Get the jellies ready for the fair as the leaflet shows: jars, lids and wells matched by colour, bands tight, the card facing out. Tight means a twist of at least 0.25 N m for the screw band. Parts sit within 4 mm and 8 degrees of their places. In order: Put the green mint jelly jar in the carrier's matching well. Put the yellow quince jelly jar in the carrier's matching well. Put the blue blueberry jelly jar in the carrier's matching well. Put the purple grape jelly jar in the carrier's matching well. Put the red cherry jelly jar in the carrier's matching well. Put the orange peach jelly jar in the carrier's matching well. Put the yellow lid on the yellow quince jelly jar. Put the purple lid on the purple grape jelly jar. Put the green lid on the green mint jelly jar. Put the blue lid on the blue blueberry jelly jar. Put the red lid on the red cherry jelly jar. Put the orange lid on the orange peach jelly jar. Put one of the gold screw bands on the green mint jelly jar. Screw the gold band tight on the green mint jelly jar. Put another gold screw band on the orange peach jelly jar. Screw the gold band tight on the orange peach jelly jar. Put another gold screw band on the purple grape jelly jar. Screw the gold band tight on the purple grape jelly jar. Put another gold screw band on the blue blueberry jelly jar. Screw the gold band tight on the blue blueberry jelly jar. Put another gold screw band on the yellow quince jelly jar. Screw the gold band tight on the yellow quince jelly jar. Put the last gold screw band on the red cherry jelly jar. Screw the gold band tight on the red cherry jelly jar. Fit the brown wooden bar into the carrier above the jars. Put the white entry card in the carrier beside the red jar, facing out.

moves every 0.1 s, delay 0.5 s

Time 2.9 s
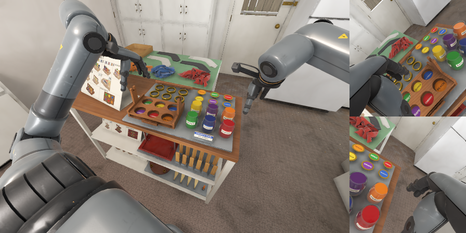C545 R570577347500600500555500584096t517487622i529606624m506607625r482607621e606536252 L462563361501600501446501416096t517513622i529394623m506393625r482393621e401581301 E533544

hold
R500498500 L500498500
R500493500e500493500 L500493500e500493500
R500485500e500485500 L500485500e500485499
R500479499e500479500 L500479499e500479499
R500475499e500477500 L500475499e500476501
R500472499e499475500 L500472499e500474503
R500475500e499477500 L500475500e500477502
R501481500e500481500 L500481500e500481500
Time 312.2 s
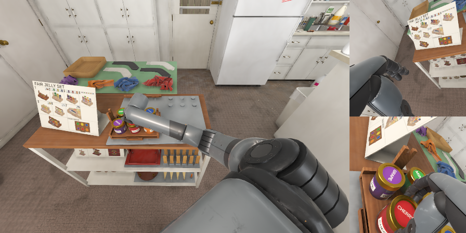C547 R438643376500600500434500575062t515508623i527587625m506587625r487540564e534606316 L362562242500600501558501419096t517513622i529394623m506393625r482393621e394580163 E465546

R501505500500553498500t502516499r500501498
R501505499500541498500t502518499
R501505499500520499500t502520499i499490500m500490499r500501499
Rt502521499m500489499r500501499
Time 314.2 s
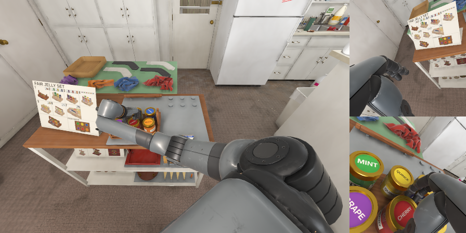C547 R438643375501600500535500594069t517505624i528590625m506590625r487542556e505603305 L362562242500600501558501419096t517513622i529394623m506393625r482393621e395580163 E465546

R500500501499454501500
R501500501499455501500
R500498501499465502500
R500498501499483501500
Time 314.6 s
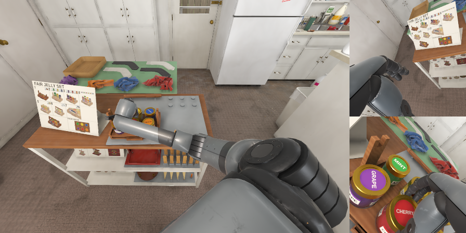C547 R438643375501600500468500595071t517503624i528590625m506590625r487540562e525608311 L362562241500600501558501419096t517513622i529394623m506393625r482393621e395580163 E465546

hold
hold
R500499501500501501500
Rr500500501
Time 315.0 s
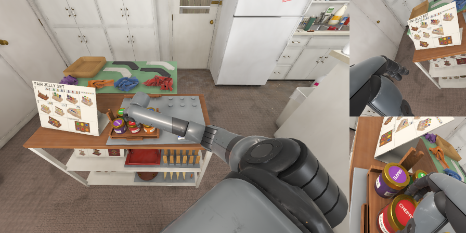C547 R438643375501600501416500554071t517503624i528590625m506591625r487540565e537604318 L362562241500600501558501419096t517513622i529394623m506393625r482393621e395580163 E465546

hold
Rt500505500i500495500m500495500r500500501
R500499500r500500501
R500498500500503500500i500501500m500495500
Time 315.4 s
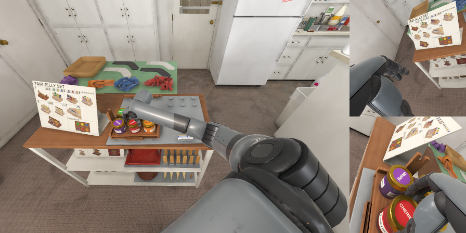C547 R439643375500600500412500547071t517503624i528590625m506591625r487540565e538602320 L362562242500600501558501419096t517513622i529394623m506393625r482393621e395580163 E465546

R500499500500507500500t500504500i500498500m500498499
R500501499500511500500t500517499i499491500m500492498r500501498
R500504499500515500500t502529497i499485500m500486498r500500497
R500506499500525499500t503532495i499484499m500485497r500500497
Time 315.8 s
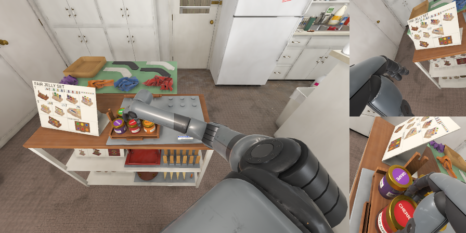C547 R438643375500600500412500547067t517505624i527588625m506588625r487540566e538602320 L362562241500600501558501419096t517513622i529394623m506393625r482393621e395580163 E465546

R500507499500540499500i499484499m500484497r500500497
R500507500500549499500t503528496i499485499m500485498r500500497
R500506500500552499500t503525497i499486499m500487498r500500497
R500506499500553499500t503522498i499488500m500489499r500500497
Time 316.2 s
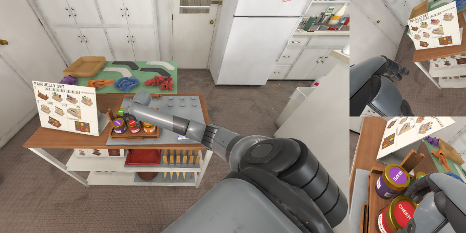C547 R438643375500600500419500558063t516507624i527587625m506587624r487541565e537603319 L362562241500600501558501419096t517513622i529394623m506393625r482393621e395580163 E465546

R500506499500552498500t503519499i499490500m500490499
R501505499500552498500t503516499i499491500m500491499r500501497
R501505499500552498500t503515499i499492500m500492499
R500505499500540498500
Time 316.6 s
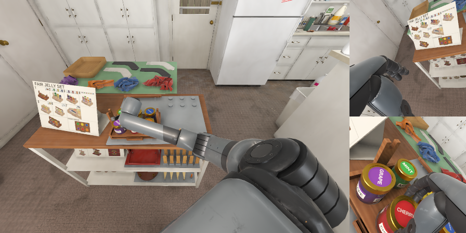C547 R438643376499600500466500594062t516508623i527586625m506586624r487540562e529608313 L362562242500600501558501419096t517513622i529394623m506393625r482393621e395580163 E465546

R500505498500519499500t502516499i499491500r500501499
hold
Rt502517499i499490500m500490499r500501499
hold
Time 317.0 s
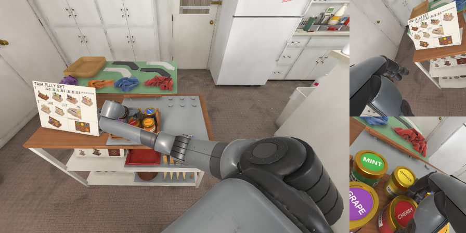C547 R438644376499600500543500590063t517508624i527587625m506586624r487541558e509604307 L362562242500600501558501419096t517513622i529394623m506393625r482393621e395580163 E465546

R500501500t501509500i500495500m500495500
Rt499500500i500500501m500501500
R501501500500497499500t500499500i500501500r500500501
R501500500500493500500t500499500i500501500m500501500
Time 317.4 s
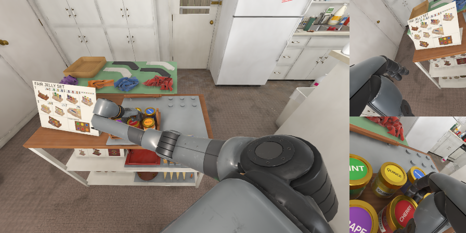C547 R438644376499600501566500575063t517508623i527587625m506586624r487542557e497596306 L362562242500600501558501419096t517513622i529394623m506393625r482393621e395580163 E465546

R501499500499483500500t500498500i500502500m500502500
R500499500499469500500t500497500i500503500m500503500
R500499500500459500500i500502500e544523508
R501500500500456500500t500498500i500499500m500501500r500499502
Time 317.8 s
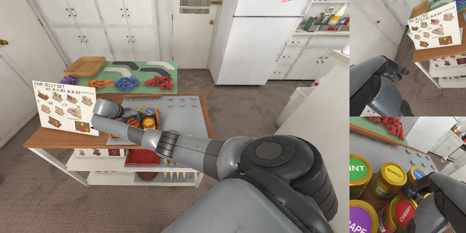C547 R438643375500600500565500576065t517507623i527588625m506588625r486543556e498596306 L362562242500600501558501419096t517513622i529394623m506393625r482393621e395580163 E465546

R501501500499455501500i500499500r500499505
R501500501499455501500r500498506
R500500501500456501500r500499506e537501512
R500500501500456501500r500499504
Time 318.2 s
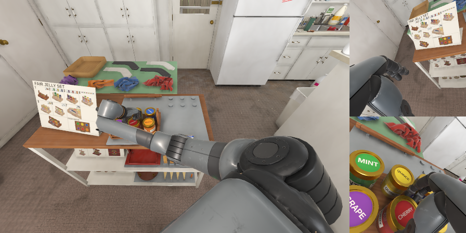C547 R438643375500600500536500593070t517504623i528591625m506590625r486543557e506602306 L362562242500600501558501419096t517513622i529394623m506393625r482393621e395580163 E465546

R501500500499456501500r500500503
R501500501499456501500
R500499501499466501500
R500498501499483501500
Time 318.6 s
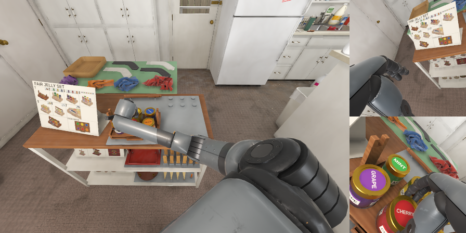C547 R438643375501600500469500595071t517503623i528590625m506591625r487541563e524609310 L362562242500600501558501419096t517513622i529394623m506393625r482393621e395580163 E465546

hold
hold
hold
R500499501500501500500t500507500i500496500m500494500
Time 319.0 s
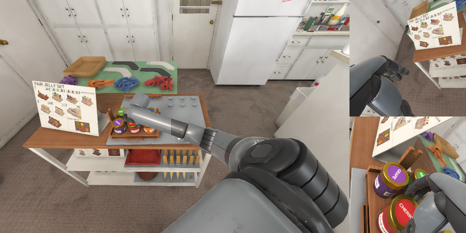C547 R438644375501600501418500557071t517503623i528590625m506591625r487540566e536605317 L362562242500600501558501419096t517513622i529394623m506393625r482393621e395580163 E465546

Rt500512500i499490500m500489500
R500498500500503500500t500507500i500495500m500493500
R500499500500506500500t500509500i500499500m500498499r500500499
R500503499500511500500t501521499i500494500m500493499r500500497
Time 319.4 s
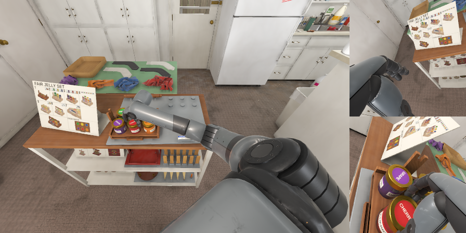C547 R438643375500600500413500550071t517503623i528590625m506591625r487541566e537603319 L362562242500600501558501419096t517513622i529394623m506393625r482393621e395580163 E465546

R500509499500516500500t502533495i499487499m500487497
R500513500500524500500m500485497r500500497
R500514500500535499500t503534494i499484499m500483497r500500497
R501514500499543499500
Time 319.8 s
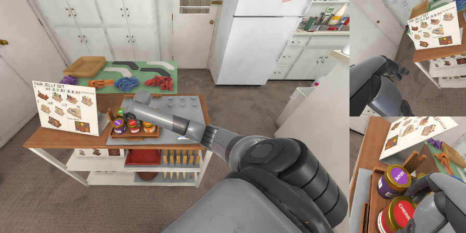C547 R438643375500600500415500553064t517506623i527586625m506586625r487541566e537603319 L362562241500600501558501419096t517513622i529394623m506393625r482393621e395580163 E465546

R501514501499545499500r500500497
R501514501499545498500
R502514500499544498500r500501497
R502514500499542498500
